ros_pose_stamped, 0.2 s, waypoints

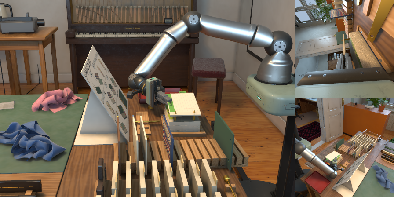R 537 196 93, -54 83 -11, -1 -14 -99, 4. Base. Camera 689 1434 575, -5 -93 -35, -100 6 1
pose: {position: {x: 0.5372, y: 0.1963, z: 0.0930}, orientation: {x: -0.722, y: -0.181, z: 0.216, w: 0.631}}
gripper: {position: 0.0043}
base: {forward: 0.0000, left: 0.0000, turn_left: 0.000}

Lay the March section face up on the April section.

pose: {position: {x: 0.5400, y: 0.1968, z: 0.0872}, orientation: {x: -0.749, y: -0.174, z: 0.223, w: 0.600}}
gripper: {position: 0.0001}
base: {forward: 0.0000, left: 0.0005, turn_left: 0.000}
